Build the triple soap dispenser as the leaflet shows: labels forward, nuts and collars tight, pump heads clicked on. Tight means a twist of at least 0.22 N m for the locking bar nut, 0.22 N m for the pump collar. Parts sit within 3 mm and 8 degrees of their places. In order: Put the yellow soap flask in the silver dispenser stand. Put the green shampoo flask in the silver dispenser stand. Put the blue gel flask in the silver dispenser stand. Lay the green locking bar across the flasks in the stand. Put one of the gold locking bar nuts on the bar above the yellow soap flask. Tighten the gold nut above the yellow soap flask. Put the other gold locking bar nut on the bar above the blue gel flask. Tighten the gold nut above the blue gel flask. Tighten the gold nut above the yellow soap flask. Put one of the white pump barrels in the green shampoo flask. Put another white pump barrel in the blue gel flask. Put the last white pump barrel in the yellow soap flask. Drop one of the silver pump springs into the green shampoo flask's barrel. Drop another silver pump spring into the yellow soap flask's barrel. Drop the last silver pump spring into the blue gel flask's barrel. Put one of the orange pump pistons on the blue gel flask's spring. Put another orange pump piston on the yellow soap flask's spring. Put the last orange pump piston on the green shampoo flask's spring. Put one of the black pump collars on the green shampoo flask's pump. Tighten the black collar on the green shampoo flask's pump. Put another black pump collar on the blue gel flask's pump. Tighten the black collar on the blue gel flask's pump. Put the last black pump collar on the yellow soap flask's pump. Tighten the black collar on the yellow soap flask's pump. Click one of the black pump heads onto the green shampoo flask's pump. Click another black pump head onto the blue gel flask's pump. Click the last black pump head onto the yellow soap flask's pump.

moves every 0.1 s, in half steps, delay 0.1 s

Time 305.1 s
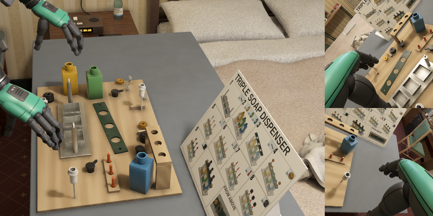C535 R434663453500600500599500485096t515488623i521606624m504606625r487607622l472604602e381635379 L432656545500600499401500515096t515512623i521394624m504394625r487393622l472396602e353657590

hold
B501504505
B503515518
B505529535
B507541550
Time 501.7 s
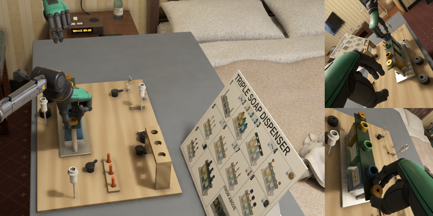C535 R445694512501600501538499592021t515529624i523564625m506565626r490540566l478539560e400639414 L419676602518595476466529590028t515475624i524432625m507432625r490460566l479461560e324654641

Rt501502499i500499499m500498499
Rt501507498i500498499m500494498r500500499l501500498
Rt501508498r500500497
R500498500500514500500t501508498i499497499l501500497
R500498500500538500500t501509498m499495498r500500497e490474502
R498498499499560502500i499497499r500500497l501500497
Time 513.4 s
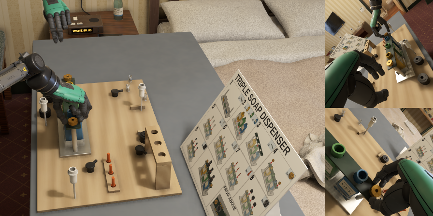C535 R444693512500600499582500557028t515525624i524568626m506568625r490541566l478540559e399630418 L419676602518595476466529590028t515475624i524432625m507432625r490460566l479461560e324654641

R502506496502428501500
R504508497504446502500t500504500i500495500m500496500e506528492
R503506499504470502500t500505500i500494500m500495500
R500502500i500493500m500495500
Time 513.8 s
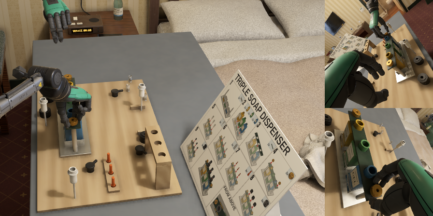C535 R445694512501600500542500591027t515526624i524567626m506567625r490541566l478540559e400639414 L419676602518595476466529590028t515475624i524432625m507432625r490460566l479461560e324654641

R498500499499500502500t500499500i500493500m500495500
Rt500502499i500497499m500499499
Rt501508498i499496498m500497498r500500499
Rt501514496i499494497m500495497r500500497l500500497
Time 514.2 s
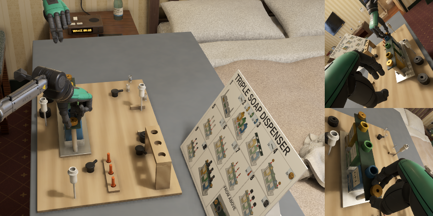C535 R445694512500600501538499592020t515527624i524562626m506563626r490541566l478540559e400639414 L419676602518595476466529590028t515475624i524432625m507432625r490460566l479461560e324654641

Rt502515496i499493497m500493497l501500497
R500500500500506500500i499492498r500500497
R500500500500528500500t501512497r500500497l501501498
R500498500500552500500t500510498i498494499m500495499l500500498
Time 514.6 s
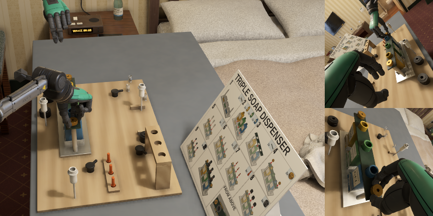C535 R445695512500600501540500592018t516530624i524562625m506563625r490540563l479540556e400639414 L419676602518595476466529590028t515475624i524432625m507432625r490460566l479461560e324654641

R500500500498572499500t500508498r500500497l500500498
R500500500498584499500t501508498i499496498m500495498l500500498e506472523
R500500500500594500500t501509498i499495498m500494498r500501497l500501498
R502500501500600500500t502510497i499494498m499493497l500501498
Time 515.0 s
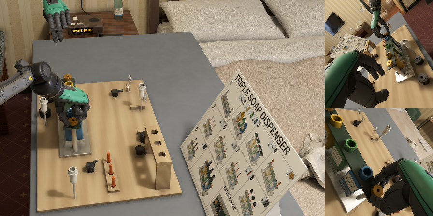C535 R444695512500600500578500563018t515530624i524562626m506564626r490540559l479540554e399633417 L419676602518595476466529590028t515475624i524432625m507432625r490460566l479461560e324654641

R502500501500602500500t502512497m499492497l500501498e523450582
R500500500500604500500i499493498r499501499
R500500500500604500500l500501499e523464600
R500500500500604500500t501511497i499494498m500494498r500501499
